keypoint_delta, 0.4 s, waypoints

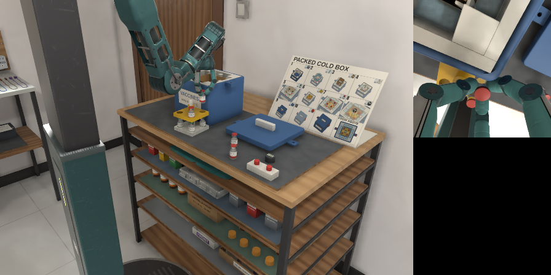R -19 403 1252, 0 100 0, 61 0 -79, 15, tips 0 -15 152, 13 8 152, -14 8 152. Base. Camera 1438, 0 44 90, 100 0 0

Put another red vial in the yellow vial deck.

R500534500509499489491499512t500512494i484491490m516491490 B500500500
